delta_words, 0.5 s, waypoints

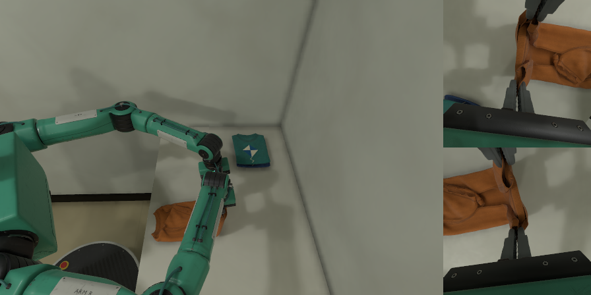R 25 847 467, 10 99 11, 99 -11 13, 4. L 13 844 585, 15 99 -5, -98 14 -15, 4. Base. Camera 1018, 3 73 68, 100 -4 0

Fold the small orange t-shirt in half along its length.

R left 51 up 18 near 6 cw 1 tipright 4 close 4 L left 52 up 16 near 8 tipright 3 close 4 B500500500
